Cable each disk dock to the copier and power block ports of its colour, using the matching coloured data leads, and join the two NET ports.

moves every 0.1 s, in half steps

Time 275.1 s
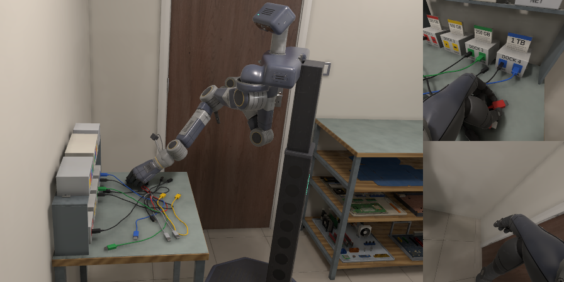C522 R507683780500600500404500529096t515488623i521606624m504606625r487607622l472604602e574687742 L431713650448576538559500581004t516467623i516439625m507457567r490460560l479460554e511633704

L503496497t499491497i501509497r500499498l500499498
L504486495t501484495i503516494m500499498l500499499
L507472492t501486496i502514495m500499498l500499499
L512458485t501492498i501508498r499499499e486464503
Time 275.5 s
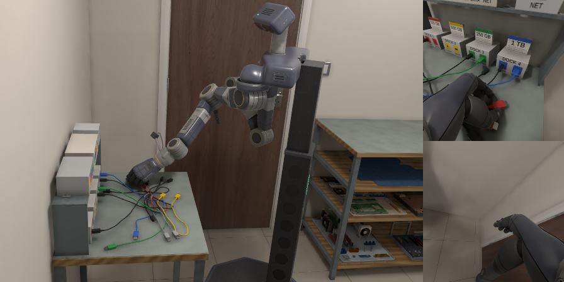C522 R506683780500600500404500529096t515488623i521606624m504606625r487607622l472604602e574687742 L432710650448577538559500581003t515466623i516440624m507456564r491459558l479459552e510631704

L514448473t501494499i501506498m500499498l500499499e477458498
L517442459500498500500r499499499e476460495
L518450445500490500500i501507498r500499499e474466490
L517468432502480501500t500492498e468476484
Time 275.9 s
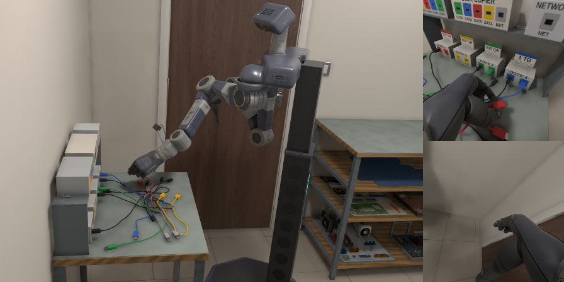C522 R507683780500600500404500529096t515488623i521606624m504606625r487607622l472604602e574687742 L435699641447577536556500583005t516467624i516439624m507455562r490458557l478458551e505622703

L516484423502474501500e464490476
L513494418500472500500e466498477
L513498418500472500500e462502469
L513502418500474500500e459502466
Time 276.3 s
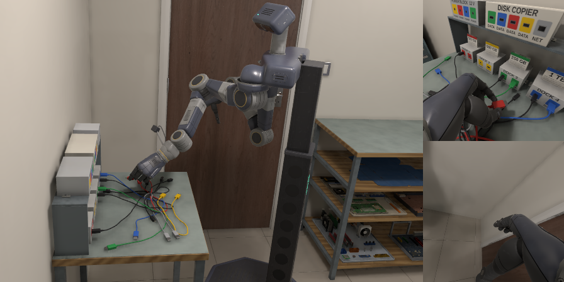C522 R506683780500600500404500529096t515488623i521606624m504606625r487607622l472604602e574687742 L438697623440576525538500593005t516467624i516439625m507455562r490458556l478458551e497621698

L511502419500474500500e460502464
L511500419500472500500e464504463
L513500419500472500500e463498461
L513500419498472499500e463496456
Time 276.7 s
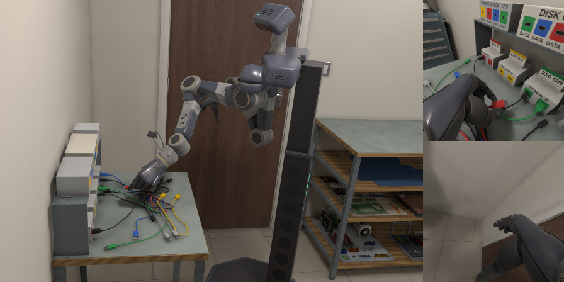C522 R506683780500600500404500529096t515488623i521606624m504606625r487607622l472604602e574686742 L440697604437576512518499598005t516467624i516439625m507455562r490458556l478458551e488621689

L513500419498472499500e463494455
L511500419499472502500e463492450
L511502419499474502500e464494446
L508502420500474500500e469498446
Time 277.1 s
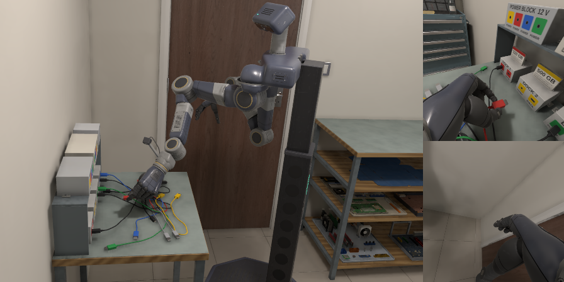C522 R506683780500600500404500529096t515488623i521606624m504606625r487607622l472604602e574686742 L442698586435576498497500600005t516467624i516439625m507455562r490458556l478458551e480619678

L504506420500472500500e471498445
L495510421500472500500
L480518427500478500500
L463528437500486500500
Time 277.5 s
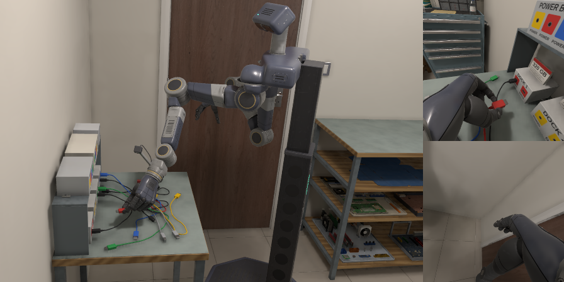C522 R506683780500600500404500529096t515488623i521606624m504606625r487607622l472604602e574687742 L440701568437576486477499597005t516467624i516439625m507455562r490458556l478458551e474619664

L454530451
L450522467498498499500
L456512480t501492498i501508498r500499499
L466506488
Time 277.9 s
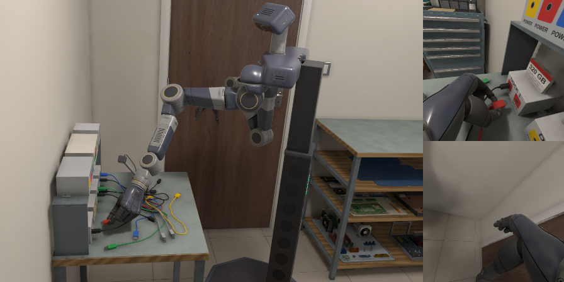C522 R506683780500600500404500529096t515488623i521606624m504606625r487607622l472604602e574687742 L430706560438576484474500597005t516467624i516439625m507455562r490458556l478458551e472623654

L479500494
L492498499t500491497i501507498
hold
hold
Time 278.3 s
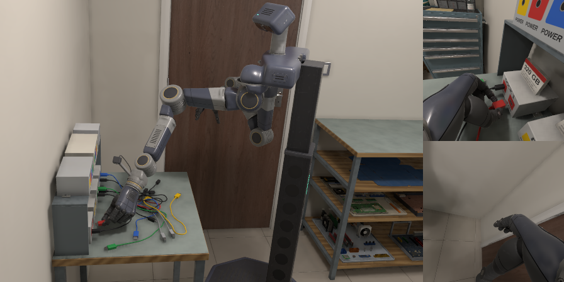C522 R506683780500600500404500529096t515488623i521606624m504606625r487607622l472604602e574687742 L426706559438577483474500597005t517467624i516440625m507455562r490457556l478458551e472624653

hold
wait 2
L502498501
hold
hold
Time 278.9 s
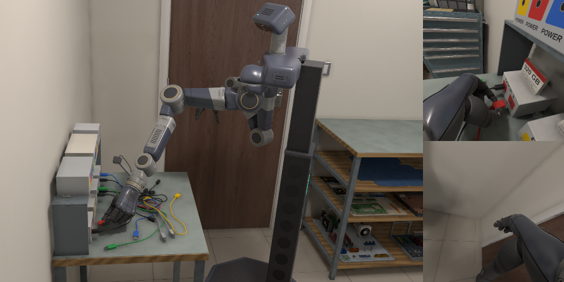C522 R506683780500600500404500529096t515488623i521606624m504606625r487607622l472604602e574687742 L426706559438576483474500597005t517467624i516440625m507455562r490457556l478458551e472624653

L500498500502510501500
L499498497502518501500t498491498
L500498496500520500500i501508497
L501498496500518500500i501507498
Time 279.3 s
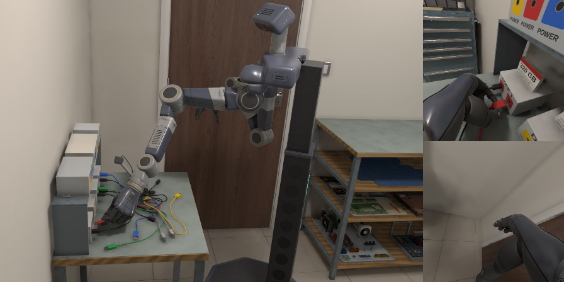C522 R506683780500600500404500529096t515488623i521606624m504606625r487607622l472604602e574687742 L425706559436576491485500599005t516468624i516440625m507455562r490457556l478458551e471623650

L503498497500512500500t500491497
L500498500
hold
L502498501
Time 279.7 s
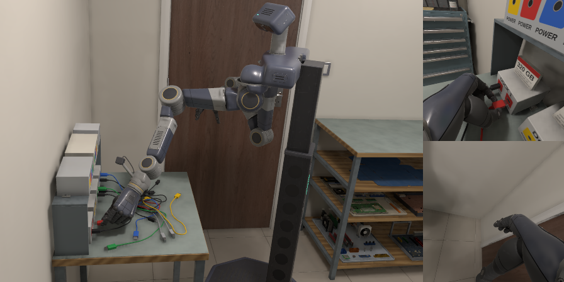C522 R506683780500600500404500529096t515488623i521606624m504606625r487607622l472604602e574687742 L425706559436577494490499600005t516467624i516440625m507455562r490457556l478458551e471623649

hold
hold
hold
L498498499499496502500
L496498499499494502500
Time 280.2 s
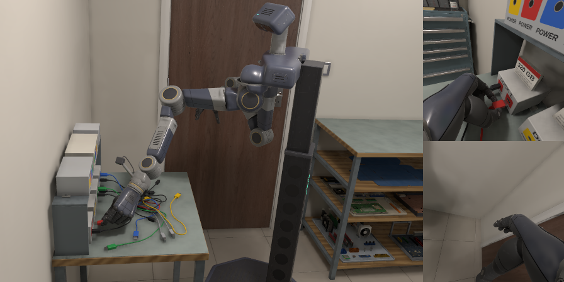C522 R506683780500600500404500529096t515488623i521606624m504606625r487607622l472604602e574687742 L425706559436576493489500599005t516467624i516440625m507455562r490457556l478458551e471624649

L496498499500496500500
L496498499500498500500t500492498i501506498
L497498497
L496498499t500493498
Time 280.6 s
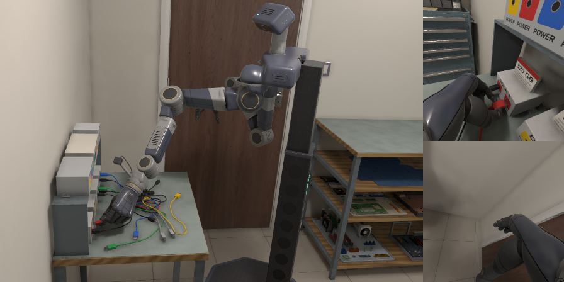C522 R506683780500600500404500529096t515488623i521606624m504606625r487607622l472604602e574687742 L424706558436576492487500599005t516468624i516440625m507455562r490457556l478458551e471623649

Lt500491497i501507498
L497500501t500489497i501508498
L496500500t501487496i502510497
L494498500t501486496i502512496
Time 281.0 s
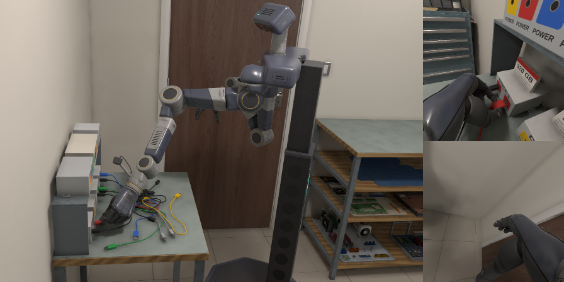C522 R507683780500600500404500529096t515488623i521606624m504606625r487607622l472604602e574687742 L424706558436576491487500599005t515467624i516440625m507455562r490457556l478458551e471624649

Lt501485495i502514495
Lt502483494i503516494
hold
hold
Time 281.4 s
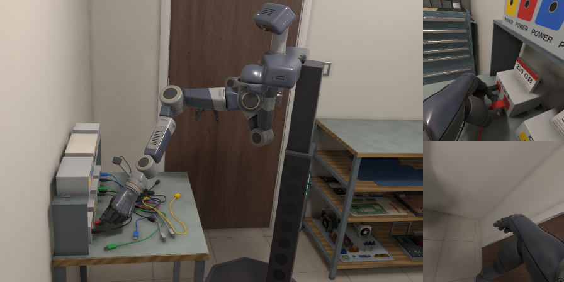C522 R507683780500600500404500529096t515488623i521606624m504606625r487607622l472604602e574687742 L423706558436576491486500599004t515467624i516440625m507455562r490457556l478458551e471623649

L494498500t503479492i503519492
L491498501t503478492i503520492
L491500501
L489500500
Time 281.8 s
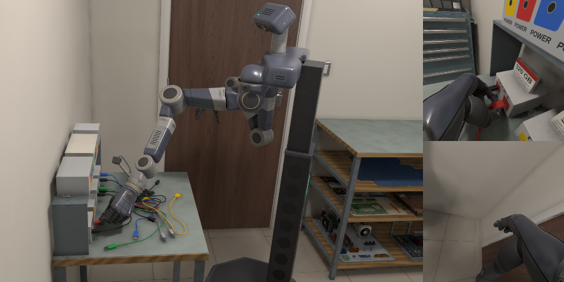C522 R507683780500600500404500529096t515488623i521606624m504606625r487607622l472604602e574687742 L423706558436576491486500599004t515467624i516440624m507455562r490457556l478458551e471623648

L489500502
L487500501
hold
hold
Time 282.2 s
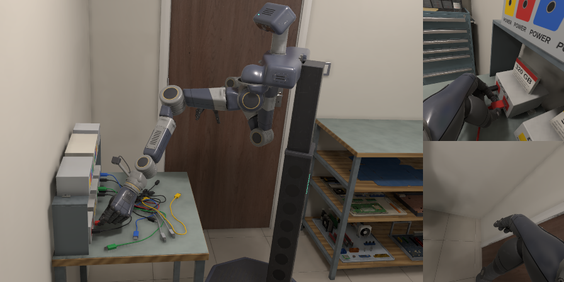C522 R507683780500600500404500529096t515488623i521606624m504606625r487607622l472604602e574687742 L423706558436576491486500599004t514466624i516440624m507455562r490457556l478458551e471623648

hold
L489502502t506475490i504522491
L489504502t506473489i504524490
L486504503t506473488
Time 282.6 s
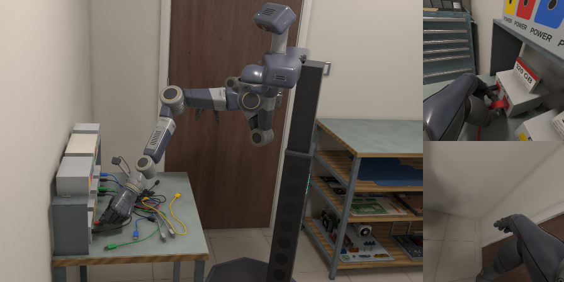C522 R507683780500600500404500529096t515488623i521606624m504606625r487607622l472604602e574687742 L423707558436577491486500599003t515466623i518440625m507455562r490457556l478458551e471623648

Li504525489
Lt506474489i502526488
L484496503i502527487
L487494501
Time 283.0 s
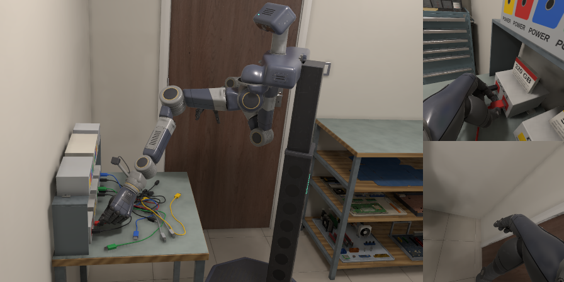C522 R507683780500600500404500529096t515488623i521606624m504606625r487607622l472604602e574687742 L423706558436577491486500599003t514465623i516440625m507455562r490457556l478458551e471623648

L486494503t507474489i505526488
L486500503
hold
hold
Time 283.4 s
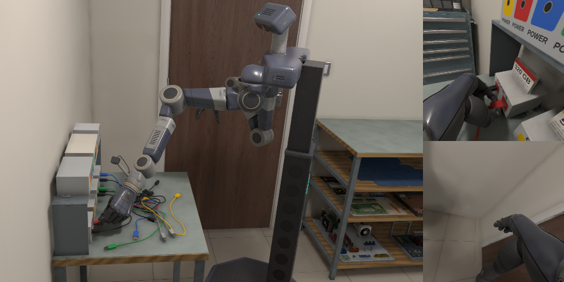C522 R507683780500600500404500529096t515488623i521606624m504606625r487607622l472604602e574687742 L422706558436577491486500599003t514465623i516440625m507455562r490457556l478458551e471623648

hold
L496500500t504487495i502514495
L502500501500502504500t500501500i500501500
L506502500498496512500t500501500i500499500
L512504502497490520500t500502500i500497500
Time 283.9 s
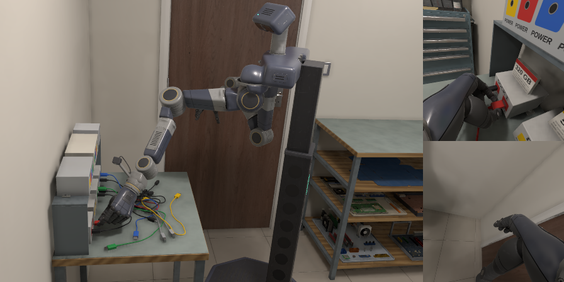C522 R506683780500600500404500529096t515488623i521606624m504606625r487607622l472604602e574687742 L423706558433574490485500599006t514468624i515439625m507455562r490457556l478458551e472626651

L517506506495490526500
L521506506494490528500
L522506504495488526500i500501500
L518508504495490524500i500501500
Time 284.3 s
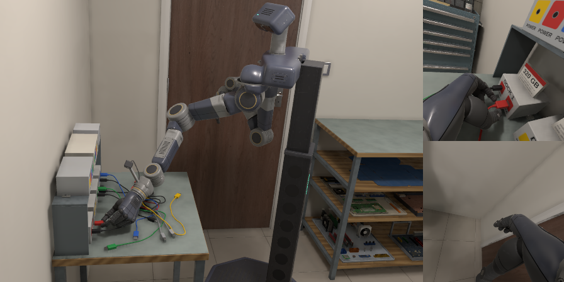C522 R506683780500600500404500529096t515488623i521606624m504606625r487607622l472604602e574687742 L426707559422559481477500597008t515469623i516437625m507455562r490457556l478458551e481646661

L509506503496494516500
L504500501t500501500m500500501r500500501
Lt500502500i500499500m500500502r500501502l500501501
hold
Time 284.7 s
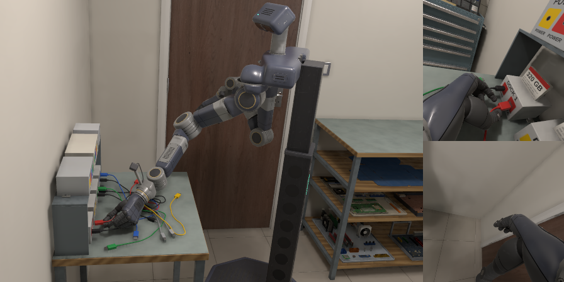C522 R506683780500600500404500529096t515488623i521606624m504606625r487607622l472604602e574687742 L427708559418553478474500597009t514470623i516437625m507455563r490457557l478458551e487653663

Lm500500502l500501501
Lm500500502r500500503l500500502
L501498503500494500500t501497501i500503500m499501510r500502509l501502508
L497498508500482500500
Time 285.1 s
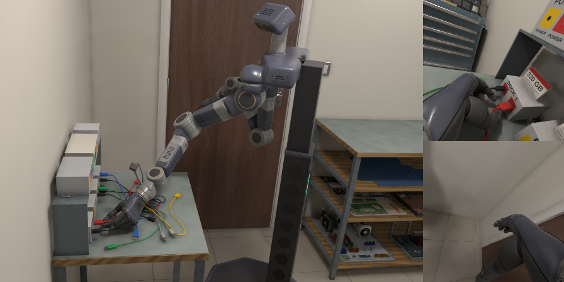C522 R506683780500600500404500529096t515488623i521606624m504606625r487607622l472604602e574687742 L427708559419553477472500596009t514470624i516436625m507456567r490459561l478460555e487653664

L496498511501476498500
Lt501496500i500504500
L499498502500496500500t501495500m500500501
Li500504500
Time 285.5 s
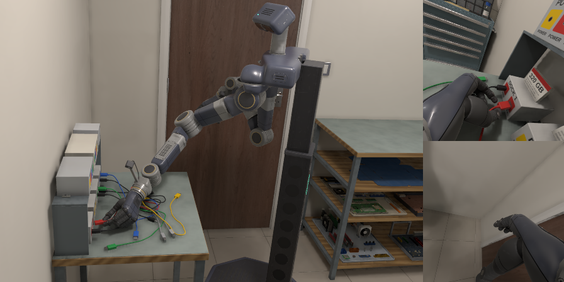C522 R506683780500600500404500529096t515488623i521606624m504606625r487607622l472604602e574687742 L426708560422554468462500592003t514467624i516441625m506456574r490460566l479461560e487652666

L501500496500506500500t501495500i500504500
L502500490500518500500t501495500i500504500
L502500488500524500500t501497499i500501499
Lt502489497i501509497m500500499r500500498l500499499
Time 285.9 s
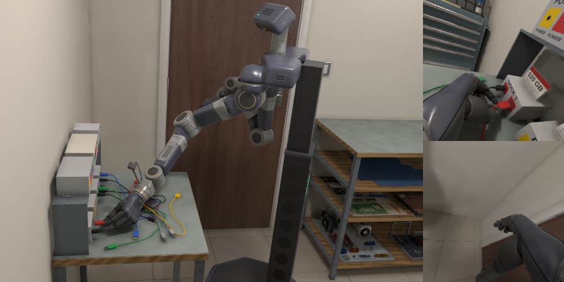C522 R507683780500600500404500529096t515488623i521606624m504606625r487607622l472604602e574687742 L427708559420554475470500595001t513465625i516443626m506456574r490460566l479461560e486652664

Lt503483494i503516494m500500497r500500497l500500497
Lt503480493i503518493l501500497
L498498499499502502500i503516494m500500497r500500497l501500497
Lt503483494i503515494m500500497r500500497l501499497
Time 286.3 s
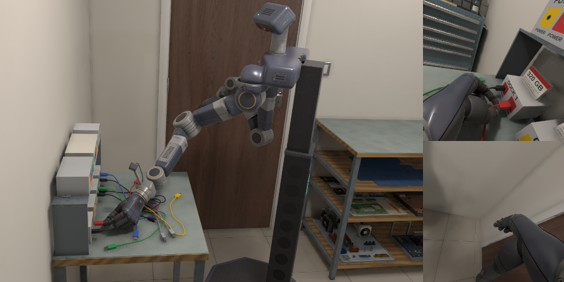C522 R507683780500600500404500529096t515488623i521606624m504606625r487607622l472604602e574687742 L427708559419554478474500596000t514462624i516446624m506456571r490460563l479461557e486653663

Lm500500497r500500497
Lm500500497r500500497l500500498
L493498502t503481493i502517493m500500497r500500497l500500498
L492496504t503481492i502517492m500500497l500500498
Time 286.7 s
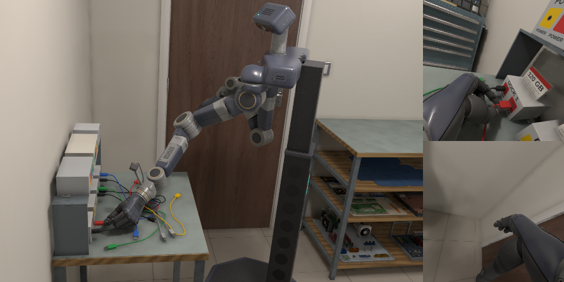C522 R507683780500600500404500529096t515488623i521606624m504606625r487607622l472604602e574687742 L427708559419554478473500596000t515461624i518446625m506456568r491460560l479460554e486653663

L487496506500502500500t502481492m500500497r500499498l500499498
L483498506i499517492m500500497
L483500506
L481500506m500499498r499499499l500499499
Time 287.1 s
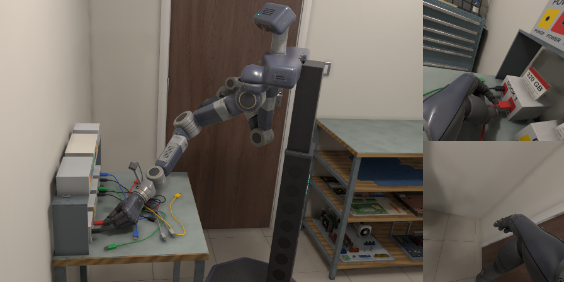C522 R507683780500600500404500529096t515488623i521606624m504606625r487607622l472604602e574687742 L427708559419554477473500596000t513461624i516446625m506456564r491459558l479459552e486652663

L478502507
L478502509
L476500508r500499499
L475498506
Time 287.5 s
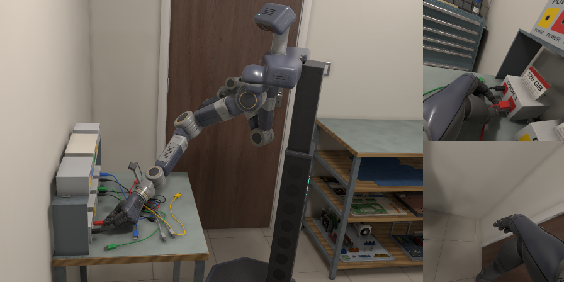C522 R507683780500600500404500529096t515488623i521606624m504606625r487607622l472604602e574687742 L427708559420554476472500596000t513461624i516446625m506455563r490459557l478459551e486653663

hold
hold
L476502508
hold
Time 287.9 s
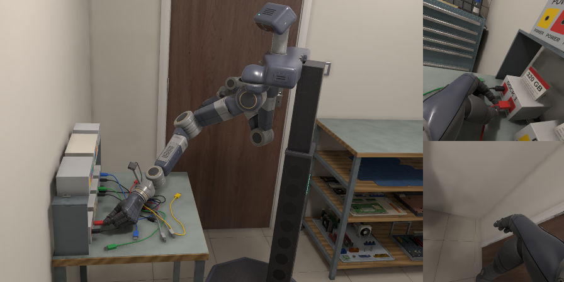C522 R507683780500600500404500529096t515488623i521606624m504606625r487607622l472604602e574687742 L427708559420554476472501596000t513461624i516446625m506455563r490458556l478459551e486653663

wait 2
L476500506
L479498505
L476498506
L475498506
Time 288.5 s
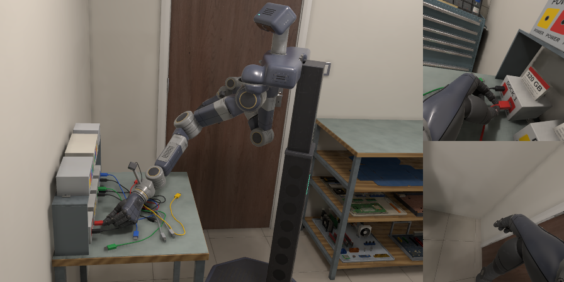C522 R507683780500600500404500529096t515488623i521606624m504606625r487607622l472604602e574687742 L427708559420554476472501596000t513461624i516446625m506455563r490458556l478459551e486652663

L471500509
L471504510
L469500508
L470498506
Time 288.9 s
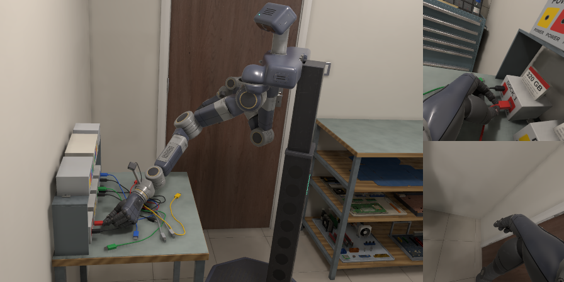C522 R507683780500600500404500529096t515488623i521606624m504606625r487607622l472604602e574687742 L427708559420555476472501596000t513461624i516446625m506455563r490458556l478459551e486653663

hold
L469500508
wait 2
L471500509
L474500507
L472500507
L469500508
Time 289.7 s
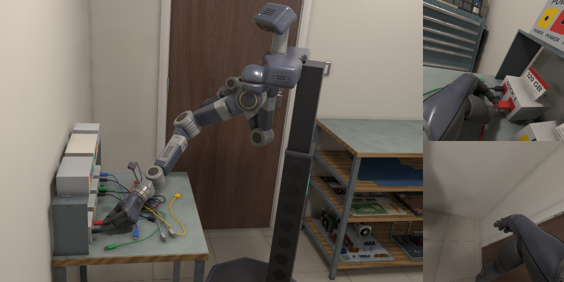C522 R507683780500600500404500529096t515488623i521606624m504606625r487607622l472604602e574687742 L426708559420555476472501596000t513461624i516446625m506455563r490458556l478459551e486652663

L466502511
L464504510
L464500510
L463496508
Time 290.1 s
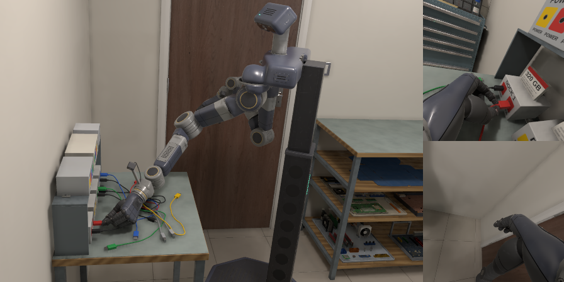C522 R507683780499600500404500529096t515488623i521606624m504606625r487607622l472604602e574687742 L426708559420554476472501596000t513461624i516446625m506455563r490458556l478459551e486653663

hold
L471500510
hold
hold
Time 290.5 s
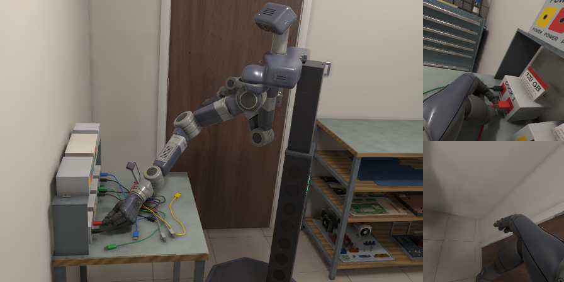C522 R507683780500600500404500529096t515488623i521606624m504606625r487607622l472604602e574687742 L425708558420555476472501596000t512460623i516446625m506455563r490458556l478459551e486652662

L487500506t505484494i503516493m500500501r500499500
L502498501t504495498i501506497m500500503r500501502l500500503
L516490504t503507501i499494500m500503507r500502506l501502507e491484507
L530476511t503511501i499489501m500501509r500501505l500501505
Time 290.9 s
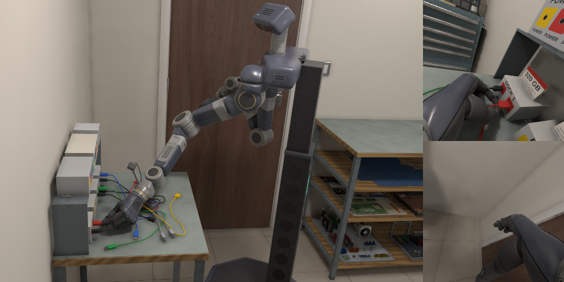C522 R506683780500600500404500529096t515488623i521606624m504606625r487607622l472604602e574687742 L426707559419554478474500597000t514461623i516444625m506456566r490459559l478459554e485651663

L546458521500502500500t502513501i499490501m500501507r500501504l500501503
L551446529501502496500t500507501m500500505r500500502l500500502
L548438543503504492500i500498500m500500502r500500502
L541438556502506490500r500500502
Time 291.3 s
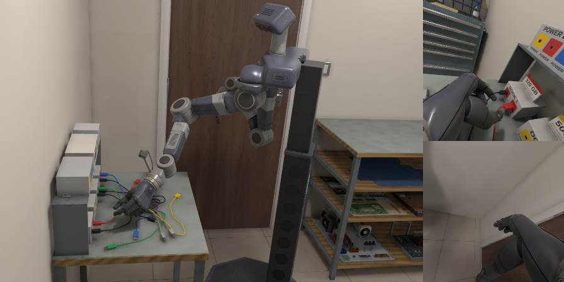C522 R507683780500600500404500529096t515488623i521606624m504606625r487607622l472604602e574687742 L436696565420557480476500597011t515472625i515434626m506457574r490460563l478460558e481638671

L529448572502508488500r500500502l500500501
L515460587502508488500r500500502
L502474594502506488500
L492486597502506488500l501501501
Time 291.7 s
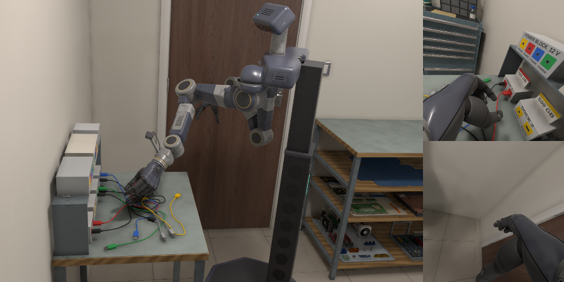C522 R506683780500600500404500529096t515488623i521606624m504606625r487607622l472604602e574687742 L440688584425564485481500598011t515472625i516435626m506456574r490460565l478460559e486622686

L486494597502508488500
L482498596502508488500
L480500595502506490500
L480502595502506490500
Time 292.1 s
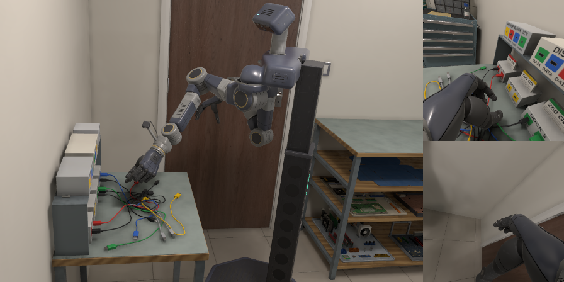C522 R506683780500600500404500529096t515488623i521606624m504606625r487607622l472604602e574687742 L436687606430571490486500599011t515472625i516435626m506456574r490460566l479461560e496613698

L482502596502508488500
L481504597502508488500
L482510596502508488500
L481516591502506490500
